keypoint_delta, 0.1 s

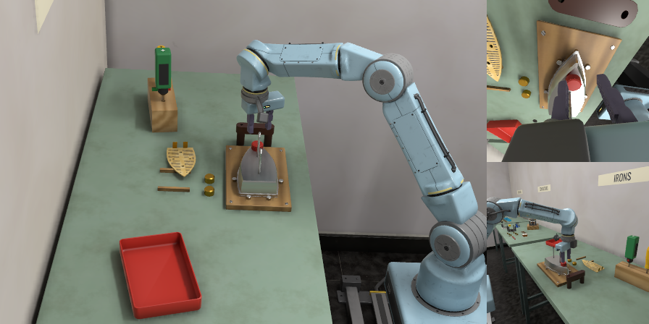R 89 1055 1713, 1 100 1, 91 -1 42, 39. Base. Camera 1165, 3 56 83, 100 -6 0

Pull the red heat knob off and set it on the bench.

R495501481496499517506499481
